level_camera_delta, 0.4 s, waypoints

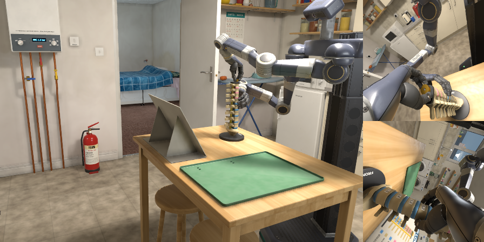R 323 340 1719, -70 37 -61, 66 0 -75, 41, tips 15 18 124, 21 74 126, 4 75 125, -13 73 122, -28 72 109. L 315 183 1714, 1 100 0, -77 1 -64, 17, tips 20 -31 123, 23 -64 125, 5 -63 124, -10 -42 56, -21 -41 51. Base. Camera 1275, 0 25 97, 100 -1 0

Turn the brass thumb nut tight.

R500500500500500500486t501529492i500485496m500492498r500496499l500498500 L500500499500504501486t491477491i498514496m500509496r500499499l500500500
